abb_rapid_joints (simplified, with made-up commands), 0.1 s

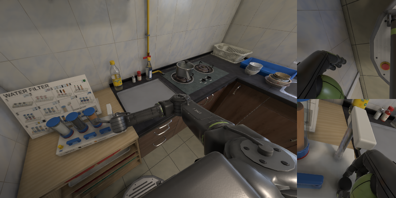R joints 63 19 -90 105 24 -88 114, 473 6 886, 9 23 -97, 93 -36 0, 14, tips 15 25 124, 16 64 125, 7 45 62, -10 43 55, -22 42 51. L joints 25 29 -124 61 57 -37 105, 29 257 495, -76 -24 -61, -39 -59 71, 96, tips 15 12 123, 21 -106 124, 4 -106 125, -13 -107 122, -28 -104 102. Torso joints 473. Base. Head -25 45. Camera 96 -33 1444, 64 -30 -71, -42 -91 0
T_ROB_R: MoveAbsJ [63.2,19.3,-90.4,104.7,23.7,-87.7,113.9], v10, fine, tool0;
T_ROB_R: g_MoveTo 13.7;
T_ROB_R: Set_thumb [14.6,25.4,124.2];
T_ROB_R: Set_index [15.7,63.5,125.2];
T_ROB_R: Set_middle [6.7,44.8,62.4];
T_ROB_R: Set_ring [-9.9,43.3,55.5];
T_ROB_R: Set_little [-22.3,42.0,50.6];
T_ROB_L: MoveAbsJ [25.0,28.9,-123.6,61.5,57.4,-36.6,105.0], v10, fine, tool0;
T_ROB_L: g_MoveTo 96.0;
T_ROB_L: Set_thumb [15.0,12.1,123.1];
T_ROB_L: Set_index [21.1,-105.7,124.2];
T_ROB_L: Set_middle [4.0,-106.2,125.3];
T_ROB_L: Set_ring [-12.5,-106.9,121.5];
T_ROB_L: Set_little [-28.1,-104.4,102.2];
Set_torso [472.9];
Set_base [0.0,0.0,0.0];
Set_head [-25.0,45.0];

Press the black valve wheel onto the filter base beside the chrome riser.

T_ROB_R: MoveAbsJ [63.3,19.3,-90.4,104.8,23.8,-87.7,113.9], v10, fine, tool0;
T_ROB_R: g_MoveTo 0.4;
T_ROB_R: Set_thumb [15.4,40.4,121.1];
T_ROB_R: Set_index [17.7,49.5,120.2];
T_ROB_R: Set_middle [6.6,44.5,63.2];
T_ROB_R: Set_ring [-10.0,43.5,55.4];
T_ROB_R: Set_little [-21.9,42.1,50.6];
Set_base [0.1,0.1,0.0];
Set_head [-24.9,45.0];
